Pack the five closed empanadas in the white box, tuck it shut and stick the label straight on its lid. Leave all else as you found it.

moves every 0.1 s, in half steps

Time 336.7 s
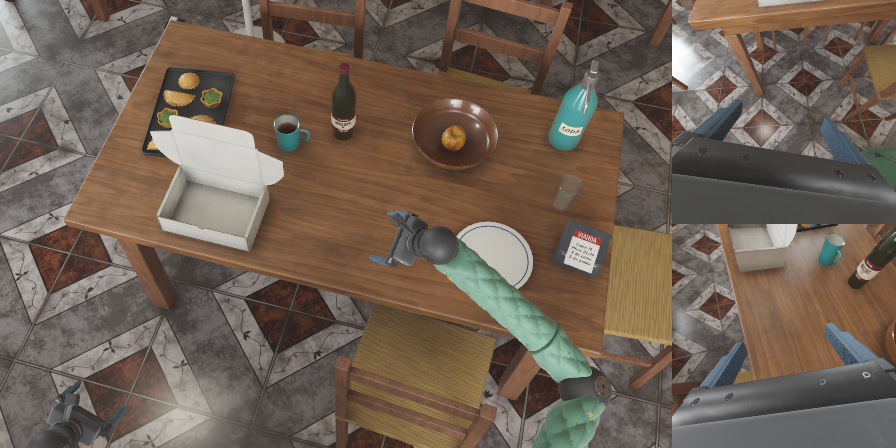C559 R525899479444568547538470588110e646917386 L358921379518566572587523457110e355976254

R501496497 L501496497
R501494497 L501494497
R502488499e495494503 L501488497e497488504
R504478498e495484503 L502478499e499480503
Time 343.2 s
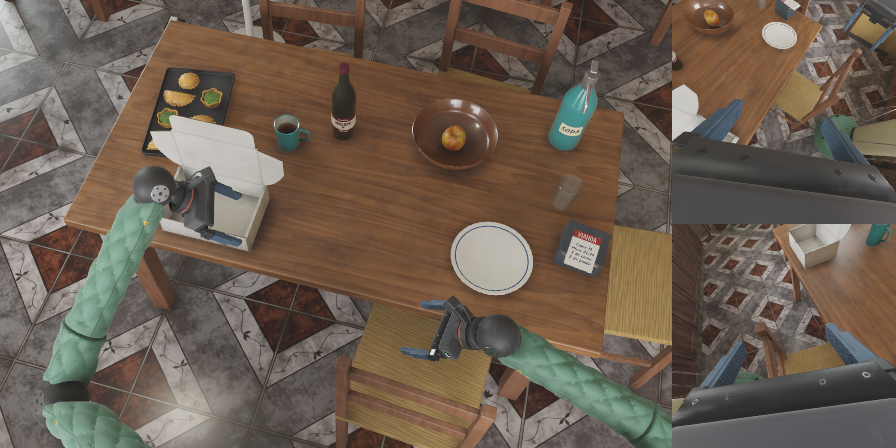C559 R541878409428561531540500592110e685875328 L442849461571570506508500400110e352875361

hold
hold
hold
hold
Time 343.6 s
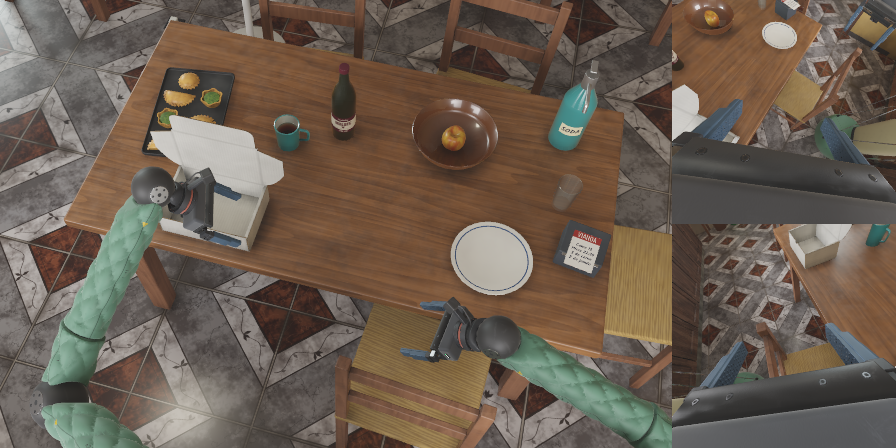C559 R540878409428561532540500592110e685875328 L442849460571570506508501400110e352875361

R504498498 L504496498
hold
hold
hold
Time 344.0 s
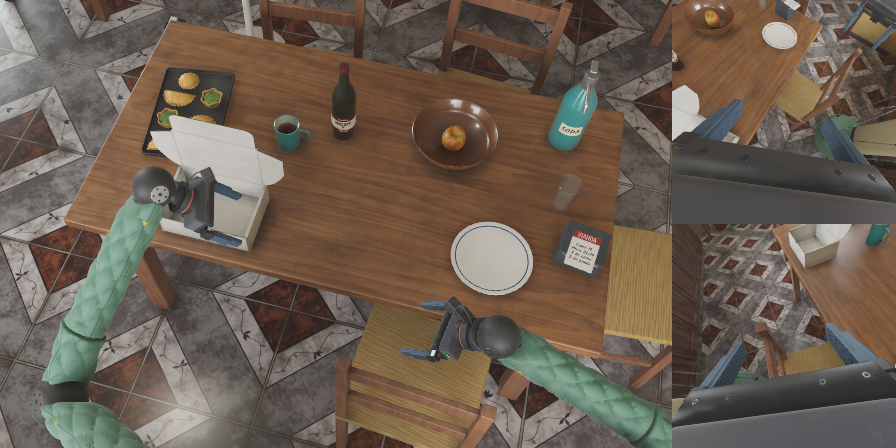C559 R541878409428561532540500592110e685875328 L442848460571570506508501400110e352875361

hold
B501501500
B503505499
B507511498
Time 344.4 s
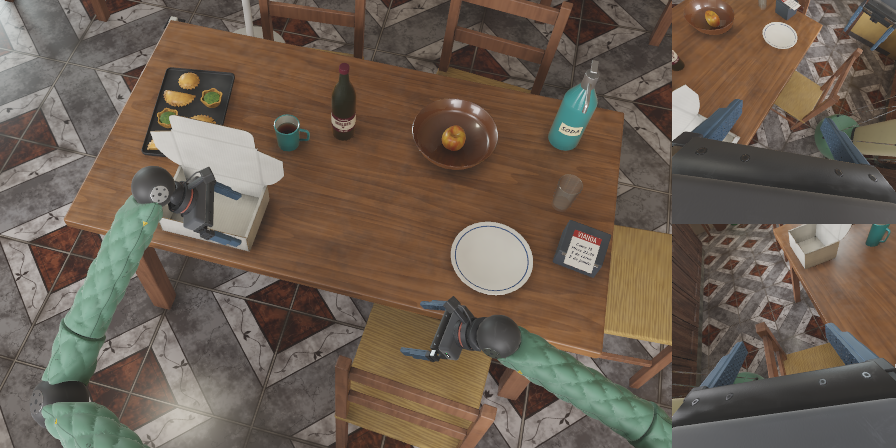C559 R541878409428561532540500592110e684875328 L442848460571570506508501400110e352875362

B511517497
B515523496
B519529494
B523534493
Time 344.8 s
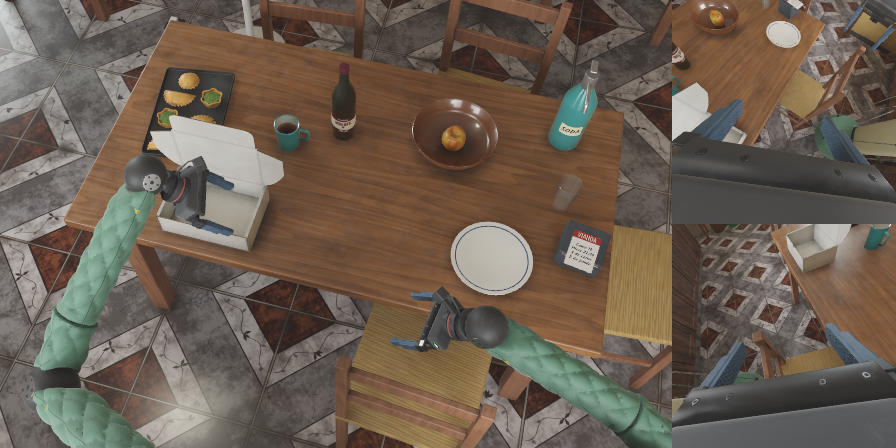C559 R535878414428561532541500591110e676875333 L437848467571570506507501400110e345875371

B526539493
B529544492
L498496496 B532548491
B534552491
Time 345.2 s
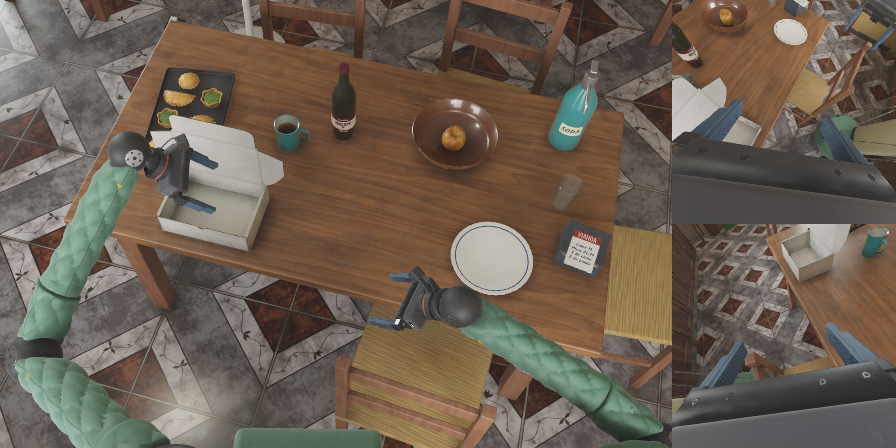C559 R521878428429561534543500590110e662875342 L425848483572570504505501400110e331875387

B536555490
B538556489
B540559489
B541561489
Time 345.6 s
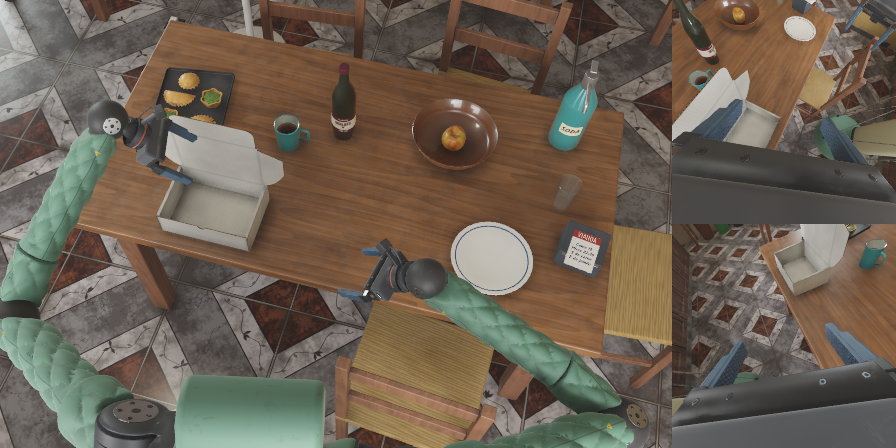C559 R504878446430561536546500589110e643875356 L410848503572570502502501400110e313875410

B541562489
B539560489
B540560489
B539559489
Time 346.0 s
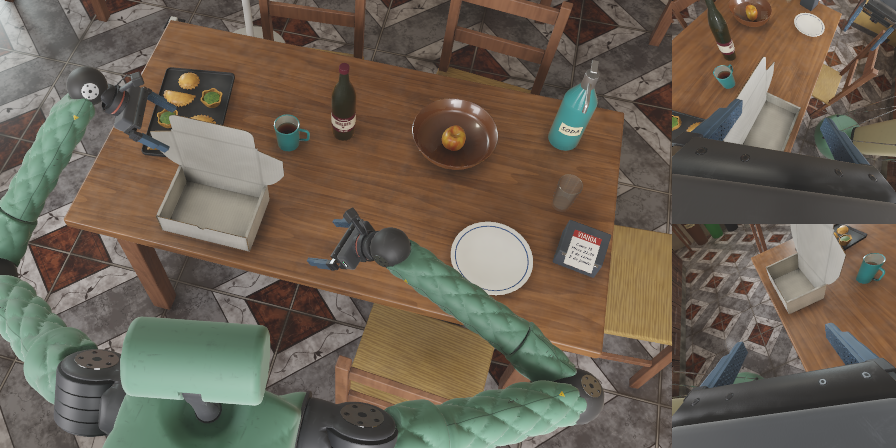C559 R486878465431561539549500587110e622875370 L394848526572570499498500400110e294875436

B538556490
B537555490
B534551491
B531548491
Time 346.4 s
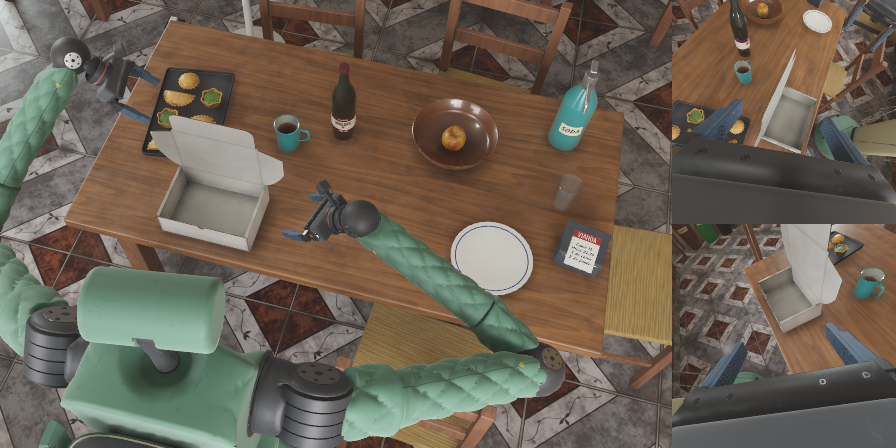C559 R473878481432561540551500586110e605875384 L382849544572570497496500400110e279875459

L502494495500500500500 B529544492
B526539493
L503496496 B523534494
B519529494
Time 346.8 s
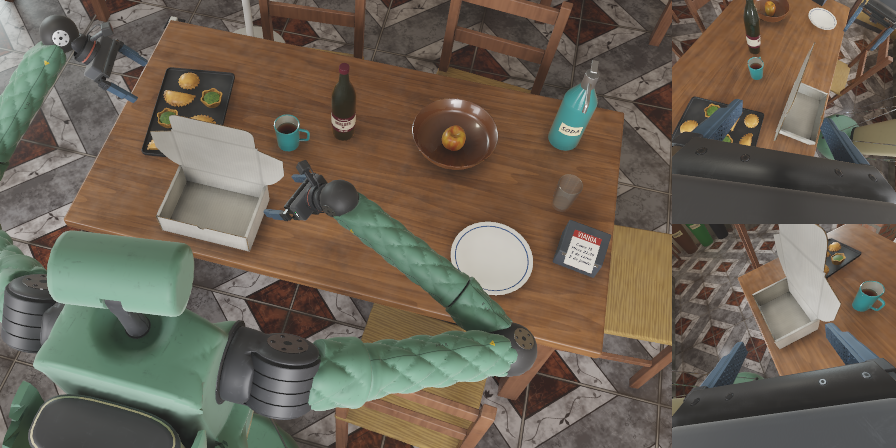C559 R460878496433561542553500585110e592874395 L371849562572570495493500400110e267875477

B515524495
B512518497
B508511498
B504506499
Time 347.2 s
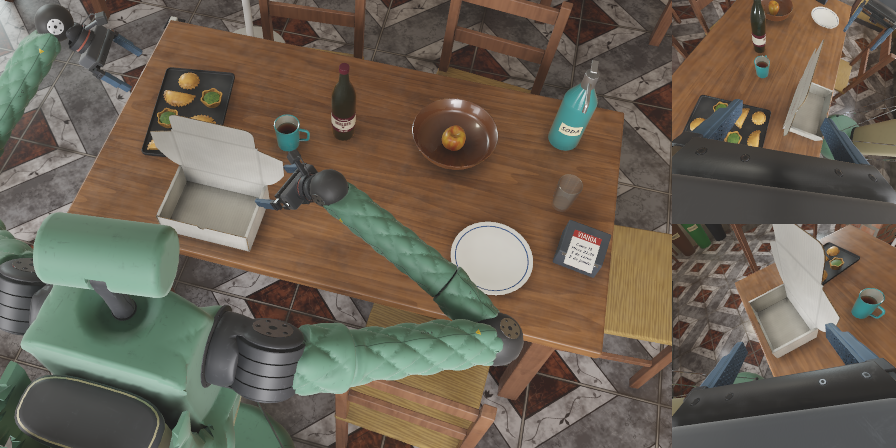C559 R456878503434561543554500584110e586874400 L367848569572570495492500400110e262875485

hold
hold
hold
hold
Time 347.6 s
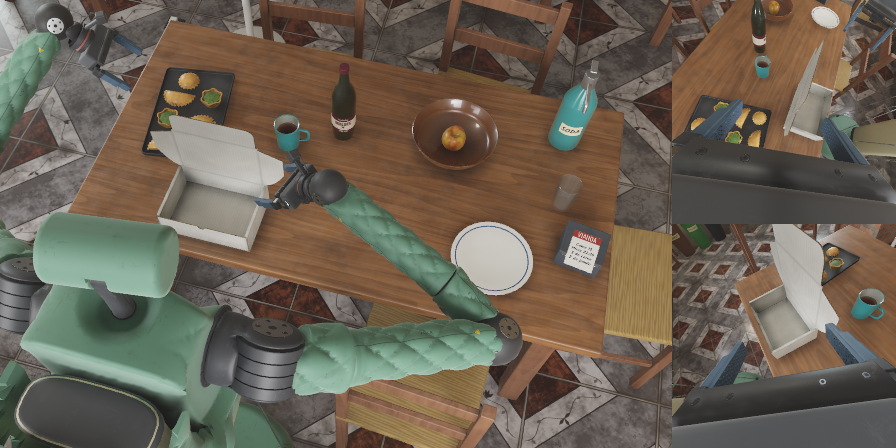C559 R456878503434561543554500584110e585874400 L367848569572570495492500400110e262875486

hold
hold
hold
hold
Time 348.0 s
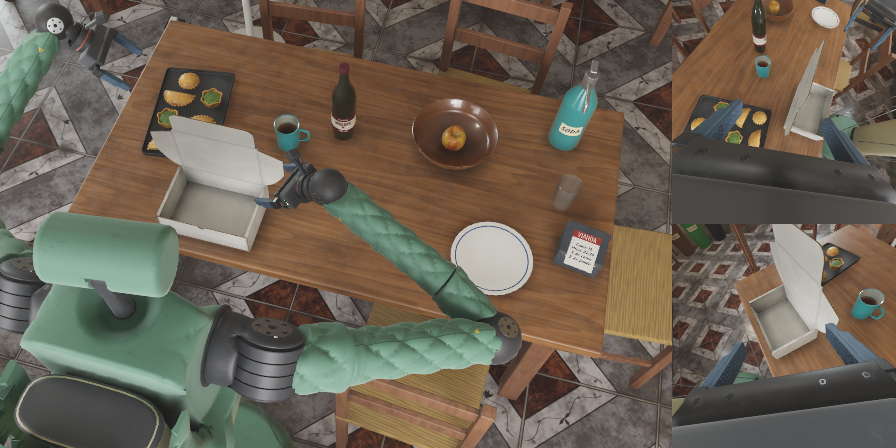C559 R455878503434561543554500584110e585875401 L366849569572570495492500400110e262875486

hold
L508538536501486502496
L512580576499474503492
L515602597497468504500
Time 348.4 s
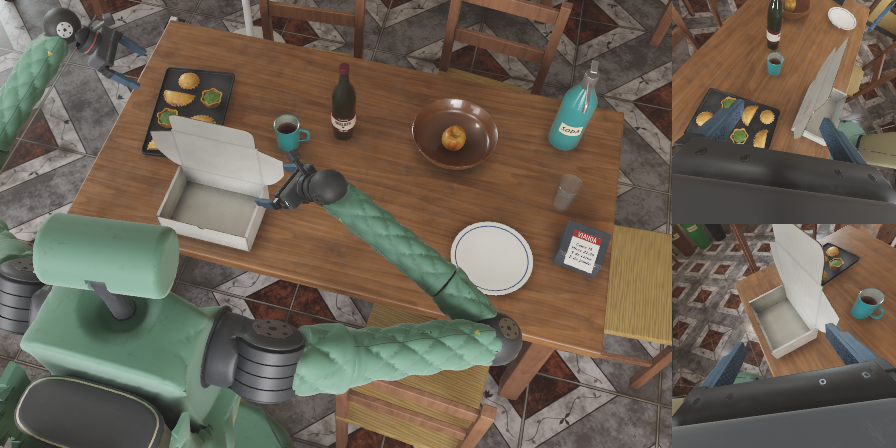C559 R456878503434561543554500584110e585875400 L368856577571570501501500400107e264877486

L513600598499466503492
L511602599500466504500
L510602597500466504496
L512602596500464504500e559538523
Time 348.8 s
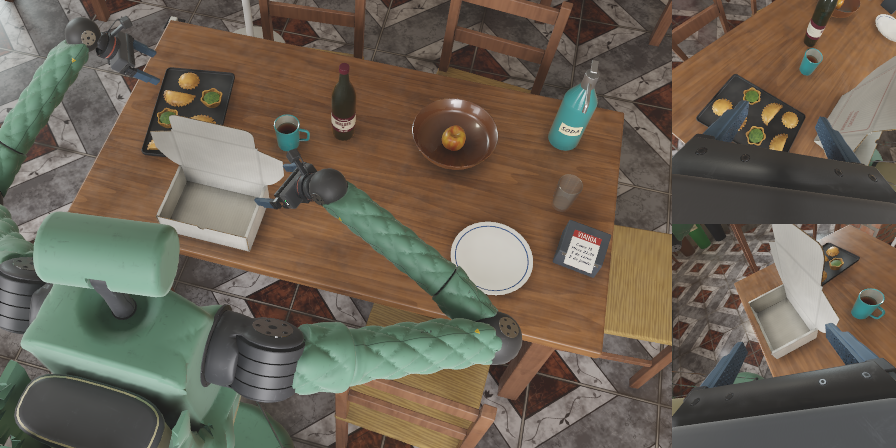C559 R455878503434561543554500584110e585875400 L370877597568572515524498403095e271883488

L513604598500464504496
L513604598500464504500
L510600597500466504496
L510602597500466504500
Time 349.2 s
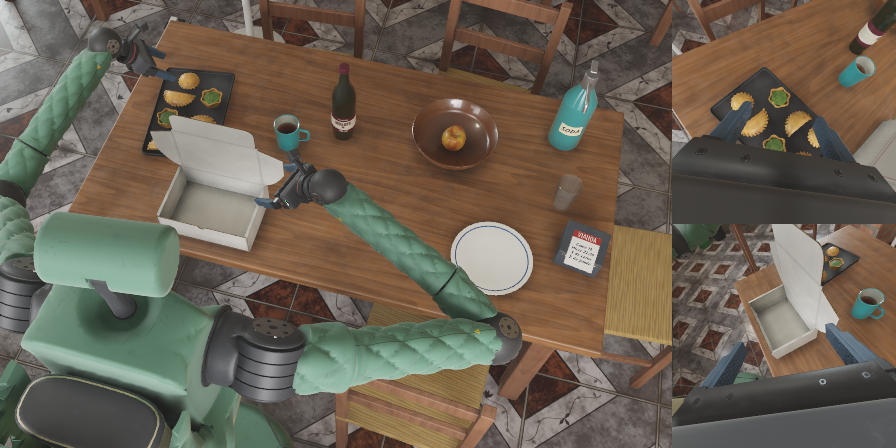C559 R456878503434561543554500584110e585875400 L372902620559574531549498413087e282890492

L510600597500464504496
L510600597500464504500e590522537
L509600598500464504496e598516540
L510600595500466504500e606510543
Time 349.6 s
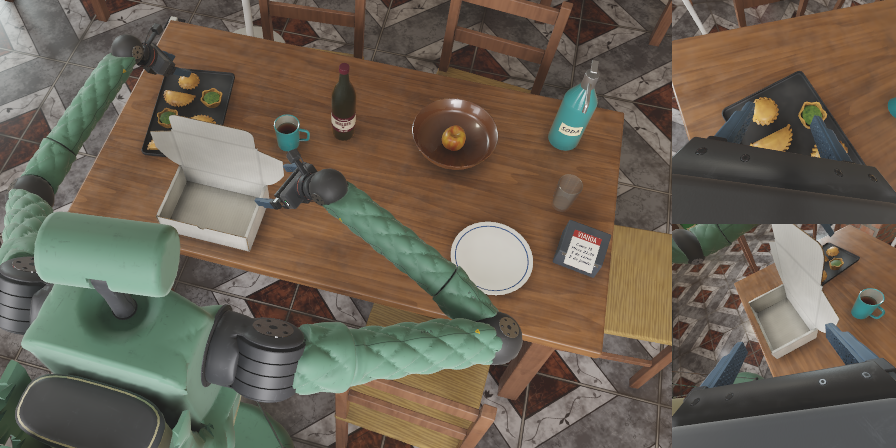C559 R456878503434561543554500584110e585875400 L374923641548576544568498427079e297894499

L509592589503468505500
L506560555502478504500
L500516520
hold
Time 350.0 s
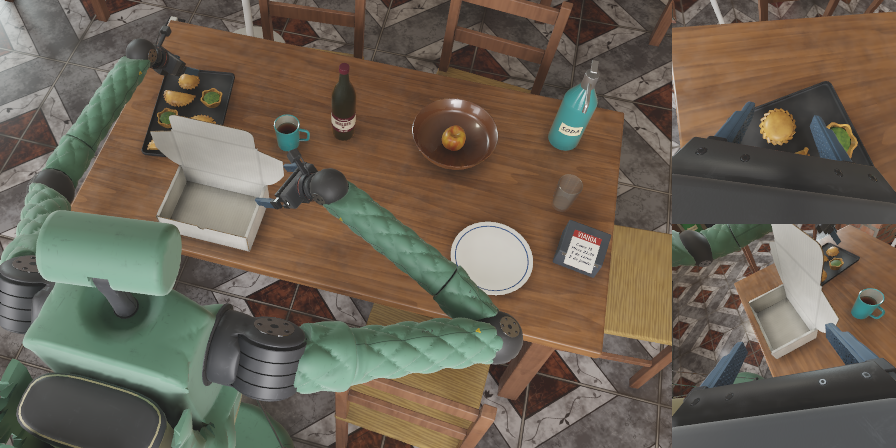C559 R456878503433561543554500584110e585875401 L375934651541577549577500436079e309894504

hold
hold
hold
hold
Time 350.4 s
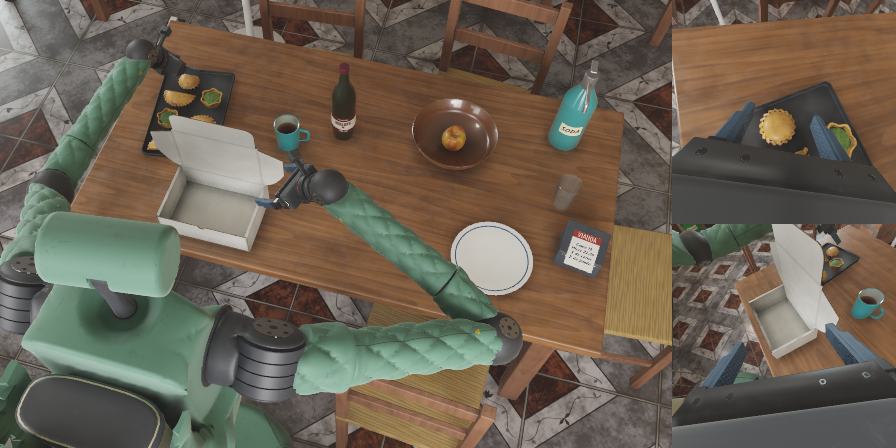C559 R456878503434561543554500584110e585875400 L375934651541576549577500436079e309894504

hold
hold
L498496496
hold
hold
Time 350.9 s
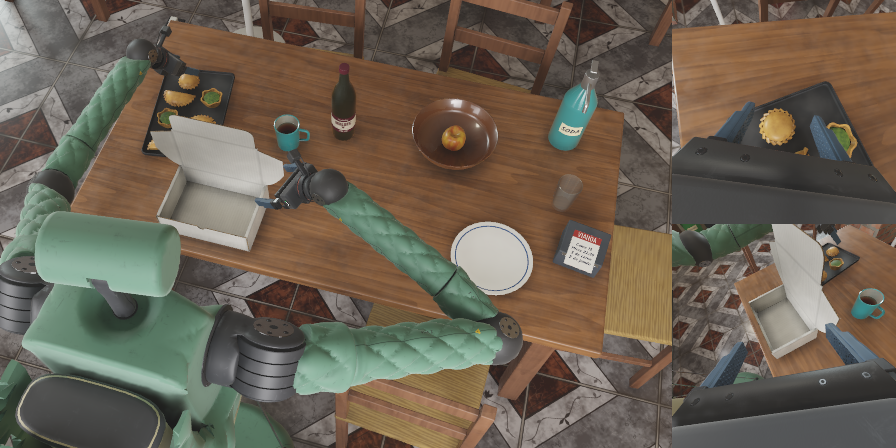C559 R456878503434561543554500584110e585875400 L375934651541576550577500436079e309894504

L499496498
L496496497
hold
hold
hold
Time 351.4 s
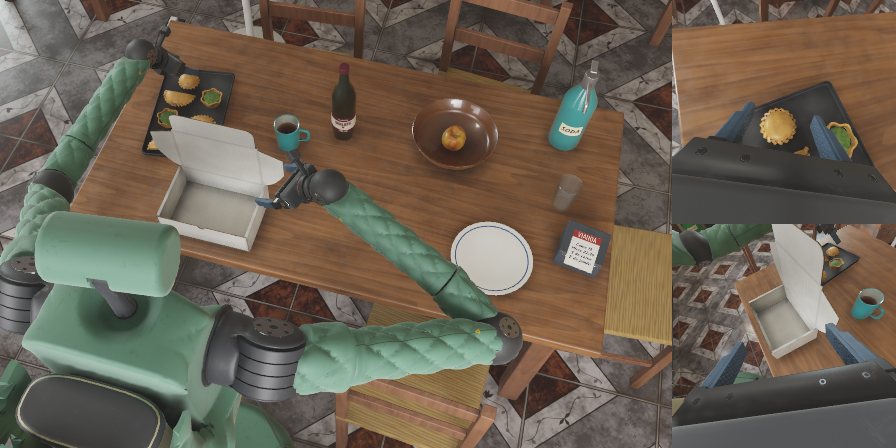C559 R456878503433561543554500584110e585875400 L375934651541576550577500436079e309894504

L497530495
L495562494
L495568494
L496546497
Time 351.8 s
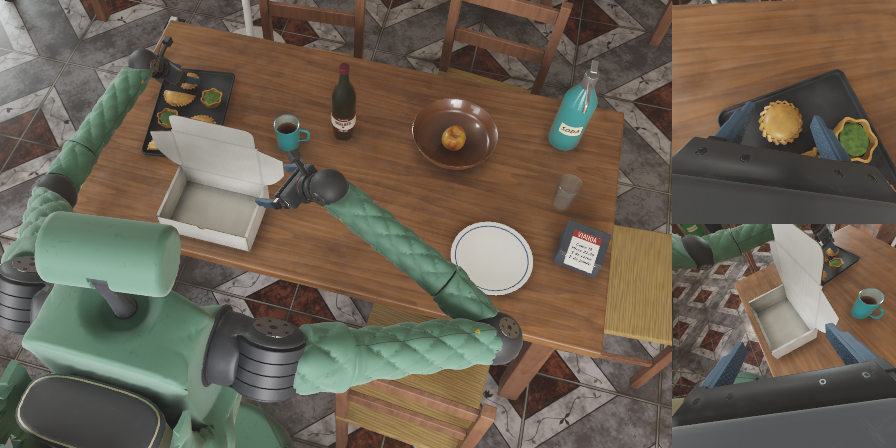C559 R456878503434561543554500584110e585875400 L374945650541576549577500436079e311897503

L498530496
L498522496
L498512496
hold
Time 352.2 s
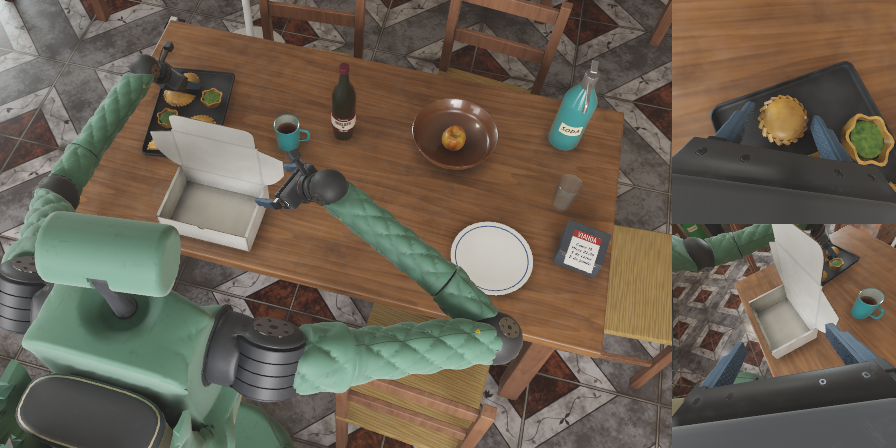C559 R456878503433561543554500584110e585875400 L374949650541576550577500436079e312898502

hold
L499496498500498500497
hold
L499496498500500500500
L499496498500500500497
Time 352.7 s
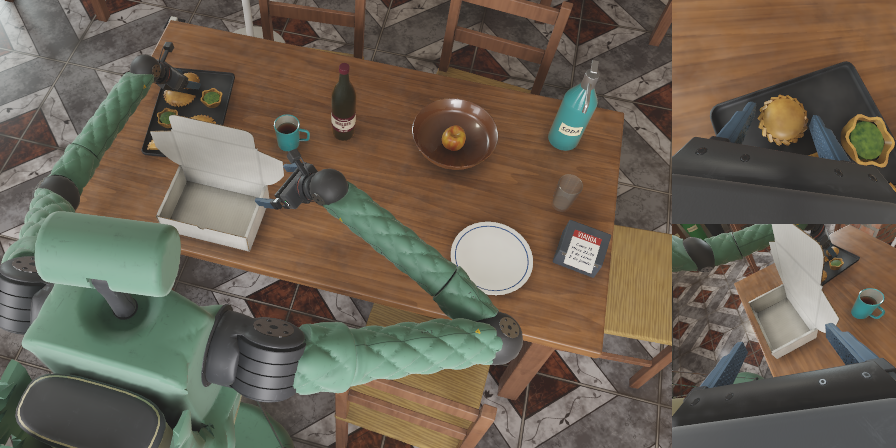C559 R456878503433561543554500584110e585875400 L374949650541577550577500436076e312898502

hold
L499496498500500500497
hold
L498496496500500500497
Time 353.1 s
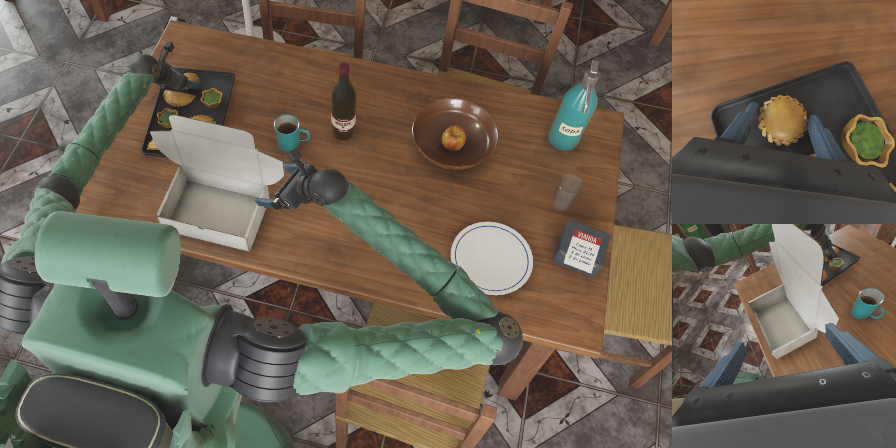C559 R456878503433561543554500584110e585875400 L374949650541577550577500436070e312898502

hold
L499496498500500500497
hold
hold
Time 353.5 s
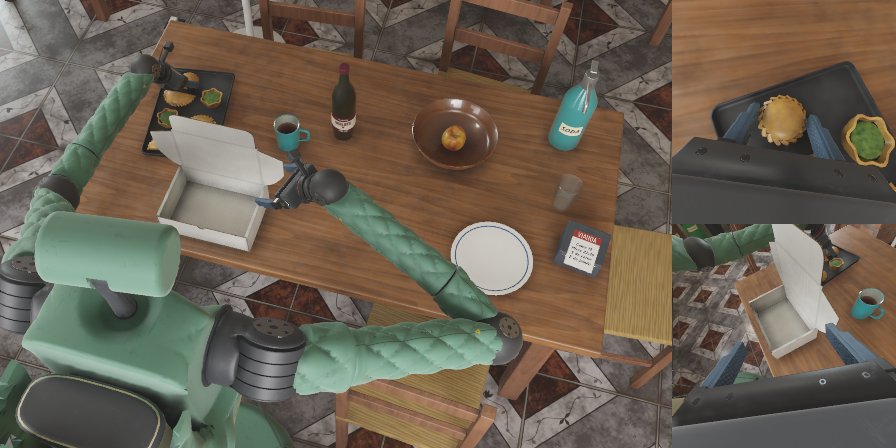C559 R456878503433561543554500584110e585875400 L374949650541577549577500436066e312898502

hold
hold
L500470496
L498444492
L492424479e482490500
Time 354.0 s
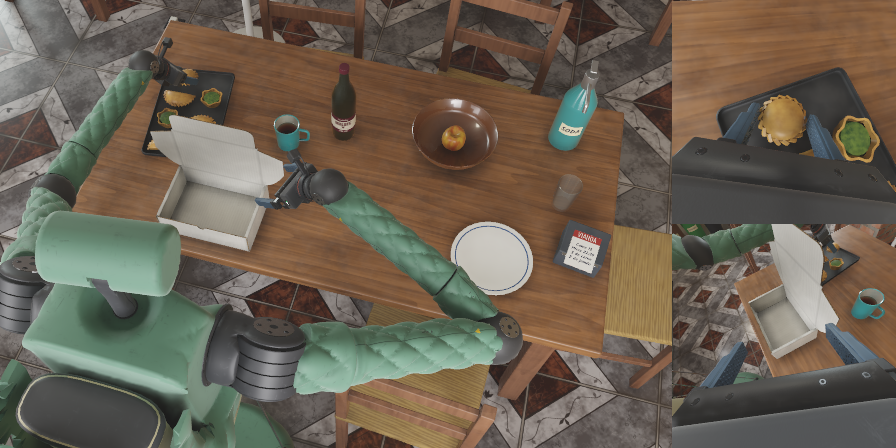C559 R456878503433561543554500584110e585875400 L374945650541577549577500436066e310897502

L487426458500502500500e465500486
L478444422500504500500e437514461
L469464393500506500500e415522441
L465476375499506498500e406522427
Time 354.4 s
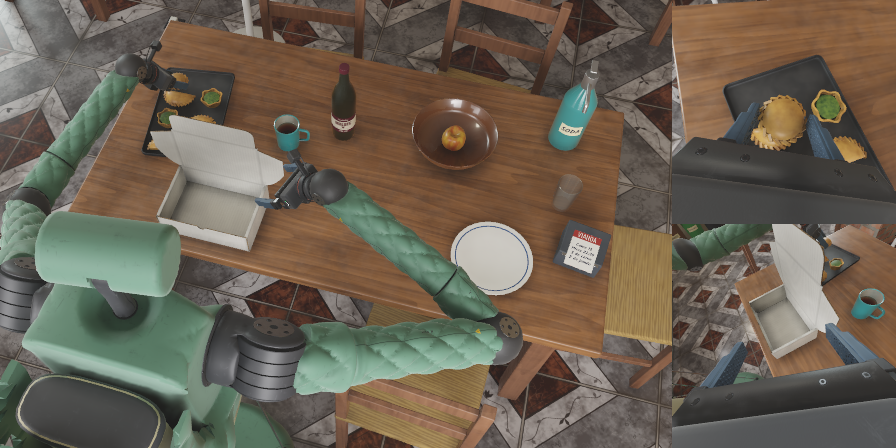C559 R456878503433561543554500584110e585875400 L369932632542577549576501435066e294899493

L464478373499508498500e408516426
L466478372499508498500
L466478372500506500500
L465478370500506500500
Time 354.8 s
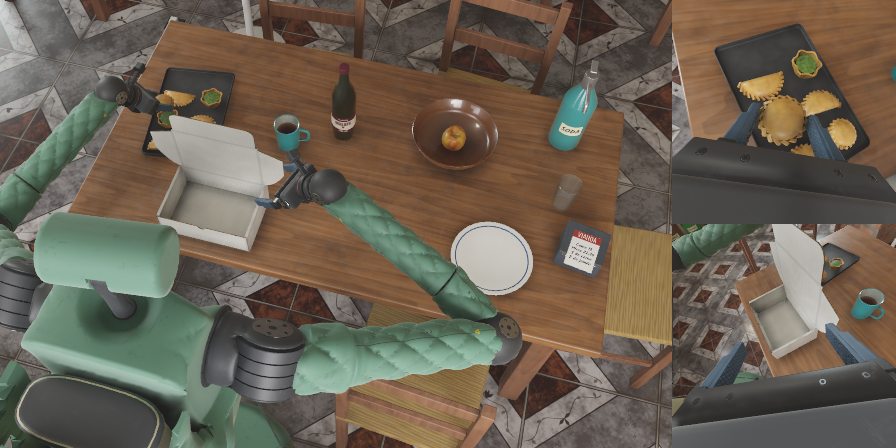C559 R455878503433561543554500584110e585875400 L363928609544576548573501432066e273900476

R501498497 L467478370499508498500
L467478370497508499500
L466480372498508501500
L465482370500506500500e420460420
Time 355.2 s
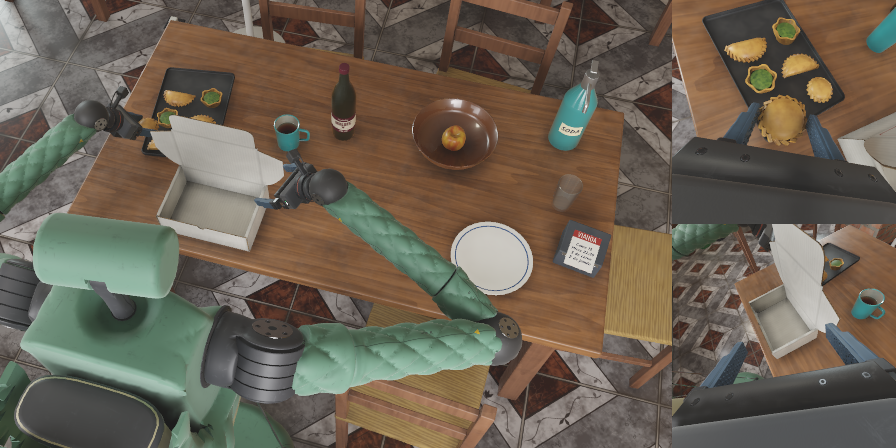C559 R455878503434561543554500584110e585875400 L356924583546577545570501428066e253894459

L467484370499506498500e422454420
L470488371499506498500
L479494377498508501500
L510500396498508501500
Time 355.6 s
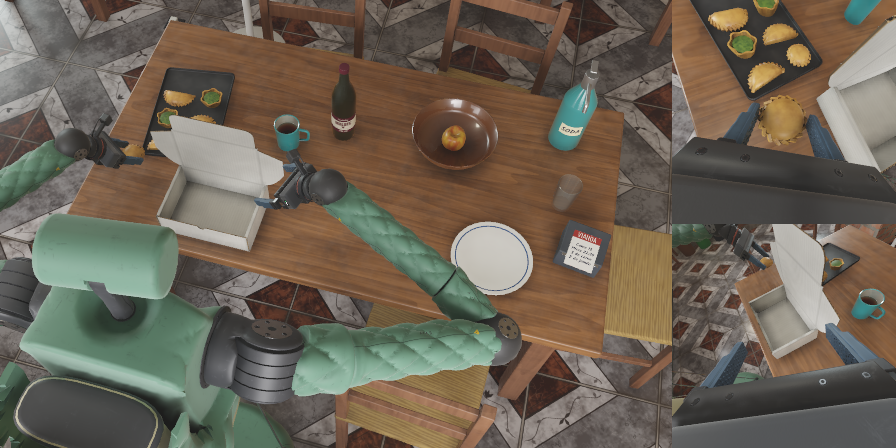C559 R455878503434561543554500584110e585875401 L350922554548577543566501425066e236881442

L546502420499506498500
L582506439499506498500
L606506452500506500500
L619504466500506500500
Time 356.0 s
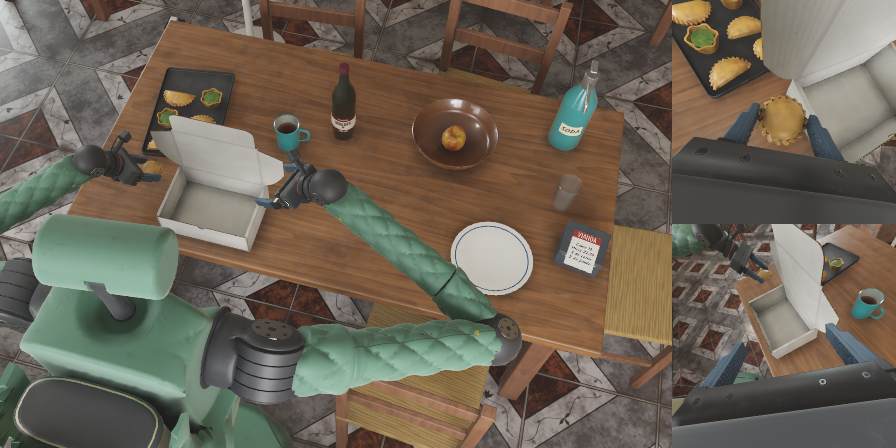C559 R456878503434561543554500584110e585875401 L367924543550576541563500423066e240888441

L627504469500508500500
L631504469500508500500
L632504471500506500500
L632504471500506500500
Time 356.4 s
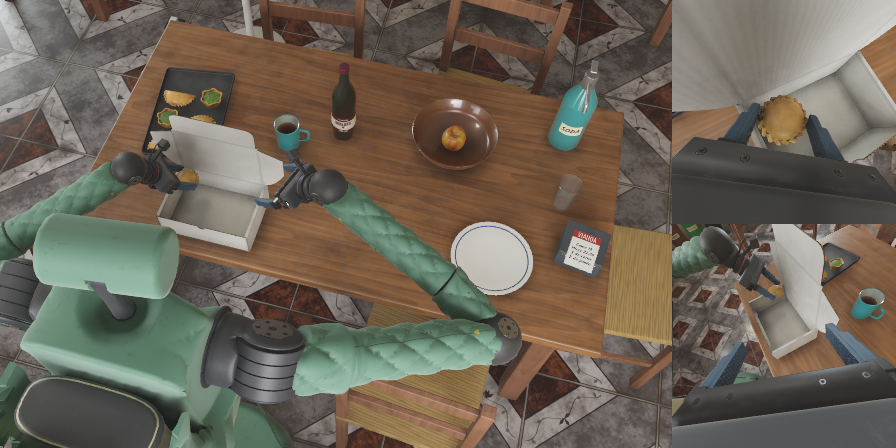C559 R455878503434561543554500584110e585875401 L391925538551577539560500420066e258907450

L624504472500506500500
L580502482
L528498493
hold
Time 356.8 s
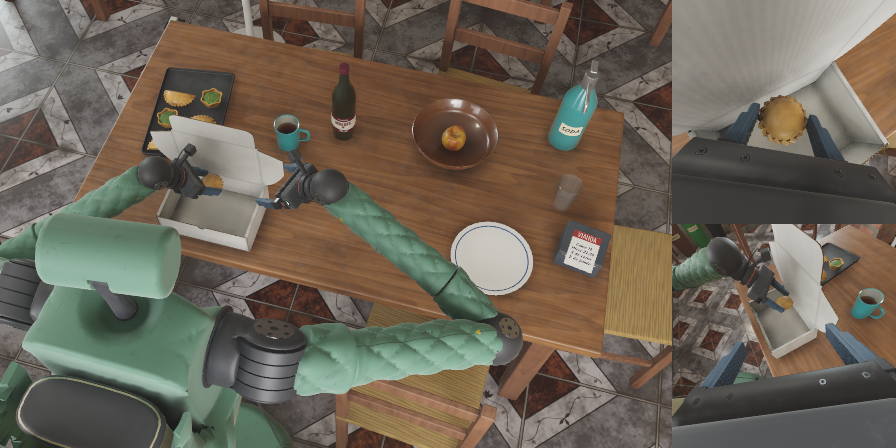C559 R456878503433561543554500584110e585875401 L408926535552577537558500418066e273916455

hold
hold
L497498499
hold
hold
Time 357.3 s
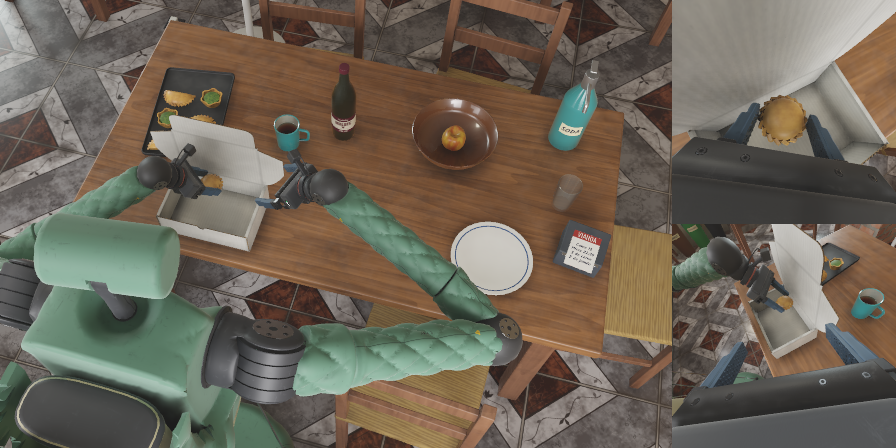C559 R456878503433561543554500584110e585875400 L408926535552577537558500418066e273916455

L497530499
L497564499
L497584499
L499578498
